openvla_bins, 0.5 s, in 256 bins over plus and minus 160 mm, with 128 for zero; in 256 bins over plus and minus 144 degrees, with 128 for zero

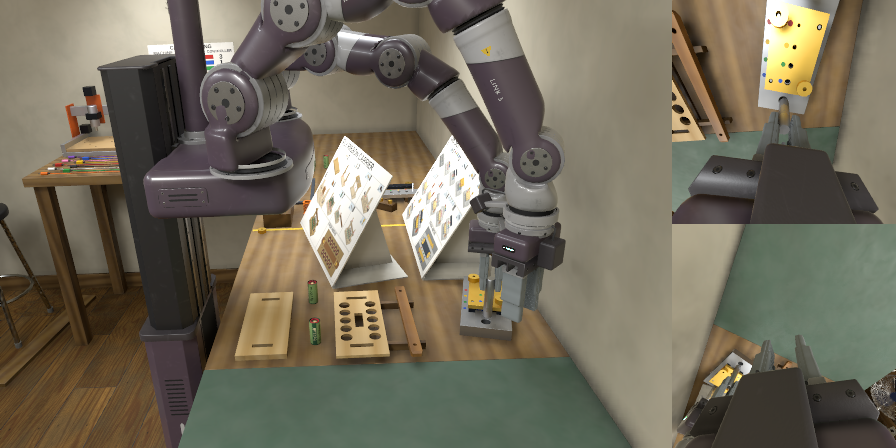R 265 117 759, 4 92 39, -74 29 -61, 32. L 302 115 1031, 3 92 39, 97 7 -24, 17. Base. Camera 1488, -3 -92 -39

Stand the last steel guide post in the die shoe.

128 128 128 128 128 128 87 128 130 128 128 128 128 21 128 128 128
